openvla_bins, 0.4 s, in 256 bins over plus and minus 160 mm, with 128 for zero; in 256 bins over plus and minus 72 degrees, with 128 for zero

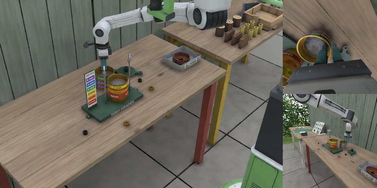R -207 -153 1995, -1 79 61, -17 -61 78, 20. Base. Camera 1201, 1 -79 -62

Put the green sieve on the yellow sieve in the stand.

128 130 130 128 128 128 1 128 128 128
